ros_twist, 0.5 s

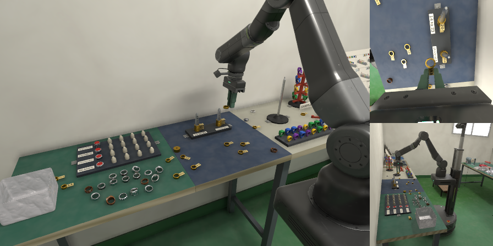R 631 47 945, -1 9 -100, 100 9 0, 13. Base. Camera -235 500 1358, 86 -23 -47, -27 -96 -3

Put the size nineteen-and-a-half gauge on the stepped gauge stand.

twist: {linear: {x: 0.088, y: 0.014, z: -0.017}, angular: {x: 0.00, y: -0.01, z: 0.04}}
gripper: {position: 0.000}
cmd_vel: {linear: {x: 0.000, y: 0.000}, angular: {z: 0.000}}
